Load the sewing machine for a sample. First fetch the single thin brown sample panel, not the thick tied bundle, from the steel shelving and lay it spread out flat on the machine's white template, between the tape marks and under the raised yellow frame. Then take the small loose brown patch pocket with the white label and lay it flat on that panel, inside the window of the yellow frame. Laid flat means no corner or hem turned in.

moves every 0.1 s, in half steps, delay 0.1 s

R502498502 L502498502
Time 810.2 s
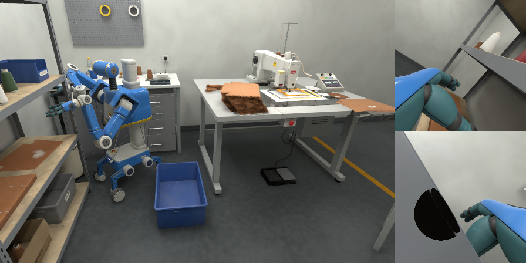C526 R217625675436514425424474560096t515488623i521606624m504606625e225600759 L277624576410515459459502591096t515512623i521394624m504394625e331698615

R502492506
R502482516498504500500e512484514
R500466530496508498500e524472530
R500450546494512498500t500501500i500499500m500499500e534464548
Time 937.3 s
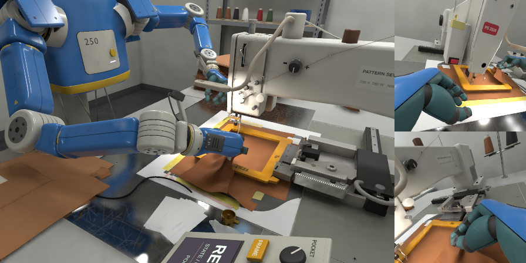C527 R526578391537546581591500459000t513538625i520544623m504551625e409574387 L515579474463557427411500545014t515468625i521439626m504439625e492517592

R531524555508502497500
R526524556505500496500
R525522554503500498500
R523518551
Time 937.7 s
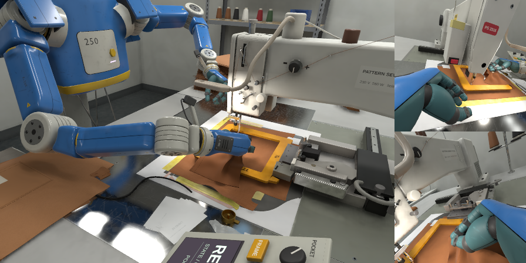C527 R533583402538543582591500459000t513538625i520544623m504551625e413577393 L515579474463557427411500545014t515468625i521439626m504439625e492517592

R518514542
R512508528
R504502512
hold
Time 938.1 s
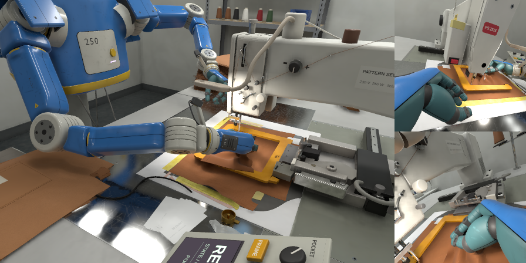C527 R536585408538542582591500458000t513538625i520544623m504551625e415578396 L515579474463557427411500545014t515468625i521439626m504439625e492517592

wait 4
R496496498
hold
hold
hold
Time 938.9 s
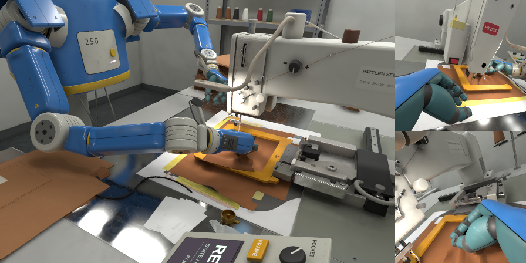C527 R536585408538542582591500458000t513538625i520544623m504551625e415578396 L515579474463557427411500545014t515468625i521439626m504439625e492517592

R501498502
R506500508
R511502517497500500500
R516504523496500501500
R518506526492500503500
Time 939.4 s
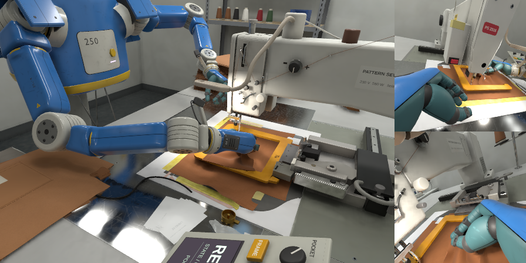C527 R537586410538543582591500458000t513538625i520544623m504551625e417578397 L515579474463557427411500545014t515468625i521439626m504439625e492517592

R520508528491502505500
R518510529487502506500
R514512527485502507500
R508510519487502506500
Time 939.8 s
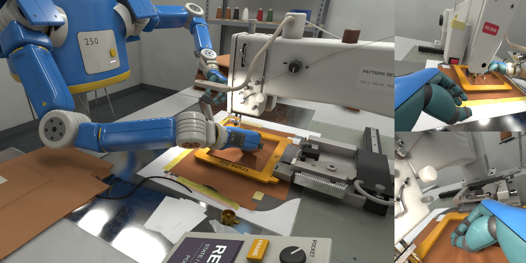C527 R542589415537550578591500458000t513538625i520544623m504551625e420576398 L515579474463557427411500545014t515468625i521439626m504439625e492517592

R504506512490502503500
hold
hold
R497496500
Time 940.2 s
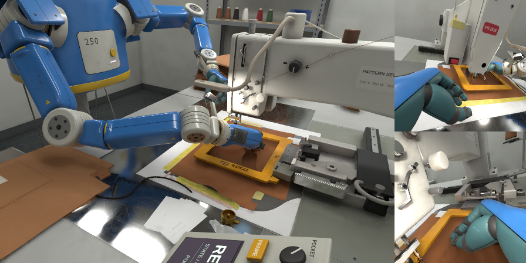C527 R543590418536556575590499457000t513538625i520544623m504551625e421576399 L515579474463557427411500545014t515468625i521439626m504439625e492517592

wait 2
R498498501
R498498504
R501498507
R500498510e506494498
R500498510e506494498
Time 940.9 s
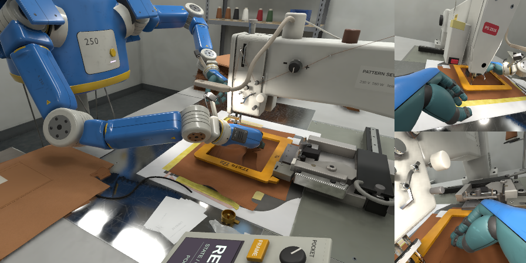C527 R543591419536556575590499457000t513538625i520544623m504551625e421576399 L515579474463557427411500545014t515468625i521439626m504439625e492517592

R499498506e504496499
R497498502t503512496i500501500m500498499
Rt503502499i501509502m500505500
Rt502495500i501516502m500510500
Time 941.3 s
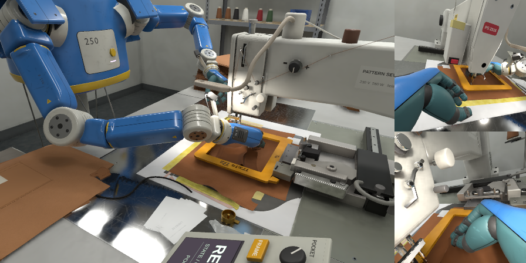C527 R544591420536556575590499457000t513538624i520545624m504551625e421576399 L515579474463557427411500545014t515468625i521439626m504439625e492517592

R497496500t502494500i501516502m500511500
hold
Ri500506500m500503500
hold
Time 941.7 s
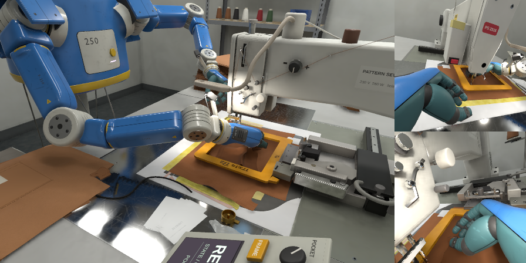C527 R543591420536556575590499457013t515533624i522560626m504562625e421576399 L515579474463557427411500545014t515468625i521439626m504439625e492517592

Rt500495500i500505500m500504500
R496496501i500505500
R494496502t500495500i500505500m500505500
R491498502t500494500i500506500m500506500
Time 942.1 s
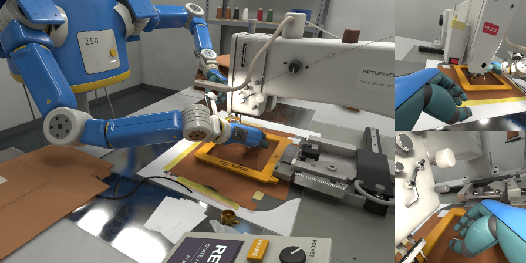C527 R543591420536556575590499457021t515529624i521565626m504565625e421576399 L515579474463557427411500545014t515468625i521439626m504439625e492517592

hold
hold
R497496500
hold
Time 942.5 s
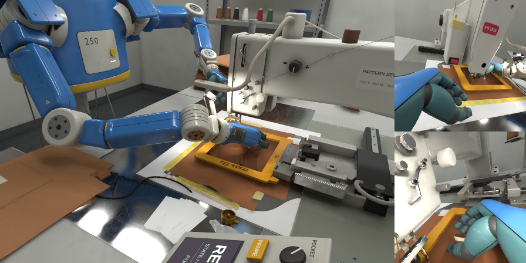C527 R543591420536556575590499457032t515524624i521570626m504571625e420576399 L515579474463557427411500545014t515468625i521439626m504439625e492517592

hold
R496492498504500499500
R492488493508500497500
R487482480512500496500
R480478465513500494500
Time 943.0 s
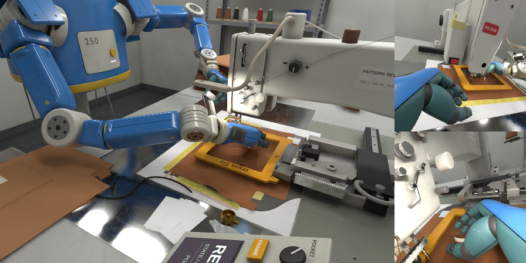C527 R542589419537552577590500457032t515524624i521570626m504571625e419577399 L515579474463557427411500545014t515468625i521439626m504439625e492517592

R472478446511500494500
R465478430
R462472423494502502500
R462464420485502507500
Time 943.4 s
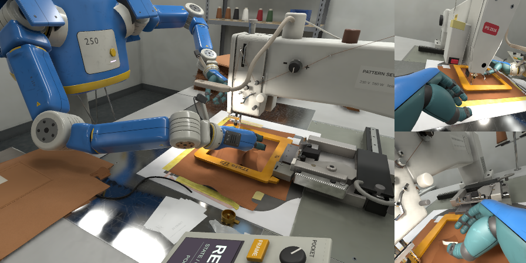C527 R536585407538548579590500456032t515524624i521570626m504571625e414576393 L515579474463557427411500545014t515468625i521439626m504439625e492517592

R465460423476504511500
R468458428473504514500
R474464444476504511500
R481474459483502508500
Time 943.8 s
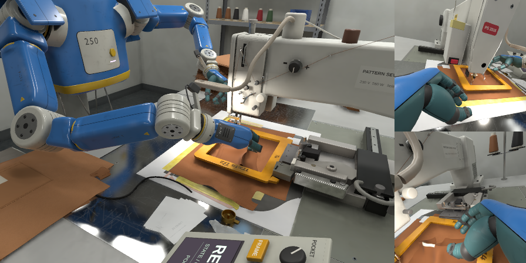C527 R530578393536563569589500454032t515524624i521570626m504571625e411569384 L515579474463557427411500545014t515468625i521439626m504439625e492517592

R488486479491500505500
hold
hold
hold
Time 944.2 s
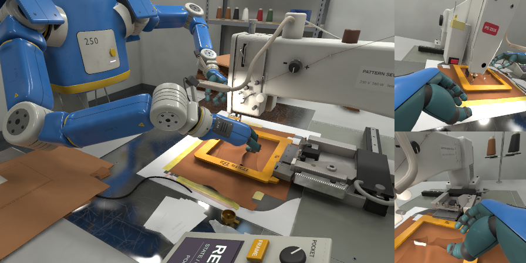C527 R529577390534567566589500454032t515524624i521570626m504571625e410568382 L515579474463557427411500545014t515468625i521439626m504439625e492517592

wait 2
R503504510503496498500i500499500m500499500
R510512523508490497500t501501500m501500500
R519522544513480494500t501506499i500496499m500499500
R529530559518472494500t500504500i500497500m500496500
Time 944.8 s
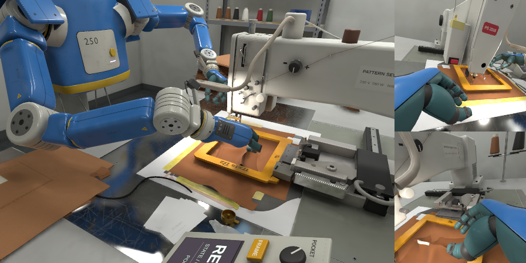C527 R531580395531563571592500460030t515525624i521569626m504570625e413569384 L515579474463557427411500545014t515468625i521439626m504439625e492517592

R533534568514466492500t500504499i500497499m500499499
R533530568507464487500t500500501i500499500m500497500
R528522562496466482500t500503499i500497499m500499500
R524514553487466480500t500499501i500500501m500498501
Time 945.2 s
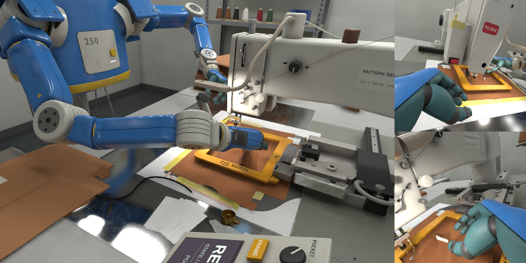C527 R537586408518557580598494482023t515528624i521566625m504567625e424568392 L515579474463557427411500545014t515468625i521439626m504439625e492517592

R523508548480468478500t500504499i500497500m500499500
R520508545478468479500t500498500i500501500
R514512537476476483500i500501500
R508514527473484488500
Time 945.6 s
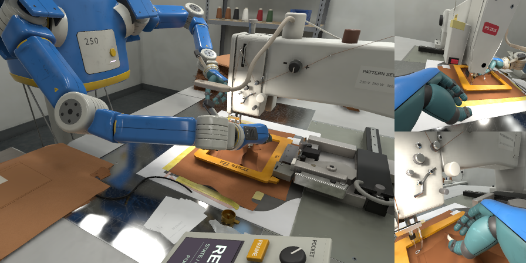C527 R541589416510566575598480504022t515529624i521565625m504566625e433564397 L515579474463557427411500545014t515468625i521439626m504439625e492517592

R502518516472492494500
R498518507473496496500
R497514502480500498500
R497510500486500498500
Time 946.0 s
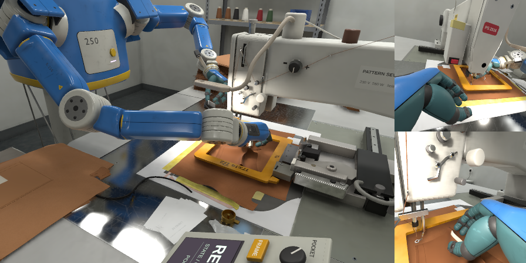C527 R542593418510577563597478511023t516528624i521566625m504566625e433564397 L515579474463557427411500545014t515468625i521439626m504439625e492517592

R497506500
R497504500496500501500t498499501
Ri500499500
R498504501t498502500i500497499m500499500
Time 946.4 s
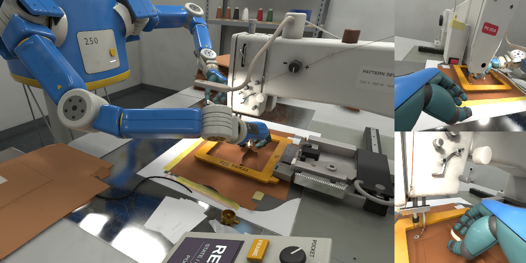C527 R542593418510580559597479512023t517528624i521566625m504566625e433564397 L515579474463557427411500545014t515468625i521439626m504439625e492517592

Rt499506498i499494498m500497499
Rt498504499i500496499
Rt498501500i500499500m500498500
Rt498498501m500499501
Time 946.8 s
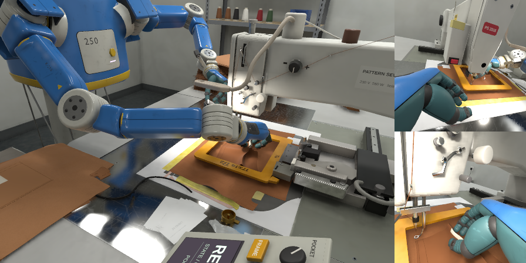C527 R542593418510580559597479512016t517532623i521562624m504565625e433564397 L515579474463557427411500545014t515468625i521439626m504439625e492517592

Ri500501501
hold
R497504500501500502500t499498500i500501500
R500504500501500504500t498497500i500501500
R503504500501500507500t498492501i500508500m500506500
R504504502502498509500t498494501i500505501m500504500
R506504501t498488501i500509501m500511501
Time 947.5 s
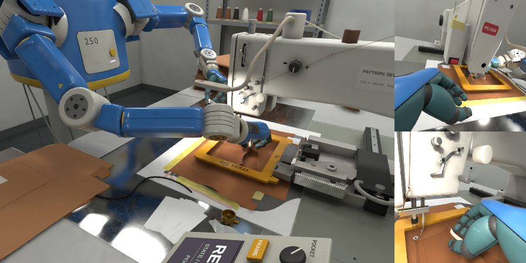C527 R543593418508580559597481512022t517529624i521567625m504566625e435562398 L515579474463557427411500545014t515468625i521439626m504439625e492517592

R504502502502498506500t498491501i500503500m500507501
R504504502501500504500t498484500i500507499m500512500
R503504500501500504500t497489501i500501500m500504500
R503504500501500504500t497482500i500506500m500506500
